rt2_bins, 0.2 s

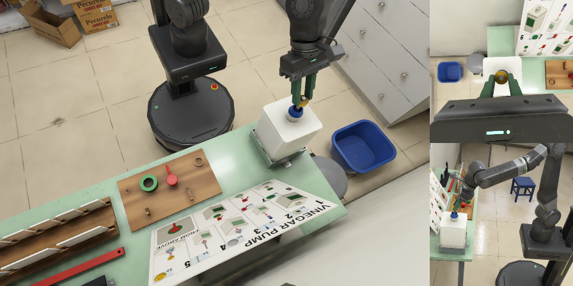R 590 108 1040, 42 3 -91, 5 -100 0, 29. Camera 829 -269 1546, -38 21 -90, 42 91 4

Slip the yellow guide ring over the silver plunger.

0 128 128 118 128 128 128 255
